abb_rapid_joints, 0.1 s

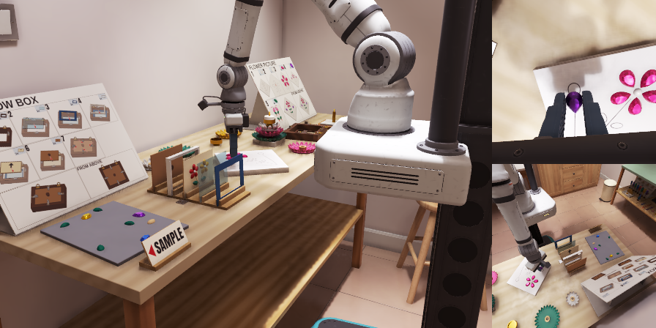R joints 14 41 123 0 16 -41, 478 -101 821, 0 0 -100, 46 -89 0, 19. Torso joints 543. Base. Camera -43 1089 1200, 36 -88 -31, -93 -37 0
MoveAbsJ [13.5,41.3,122.6,0.0,16.3,-41.0], vmax, fine, tool0;
g_MoveTo 18.9;
Set_torso [543.4];
Set_base [0.0,0.0,0.0];

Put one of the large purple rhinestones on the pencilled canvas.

MoveAbsJ [13.5,44.1,122.0,0.0,14.2,-41.0], vmax, fine, tool0;
g_MoveTo 16.1;
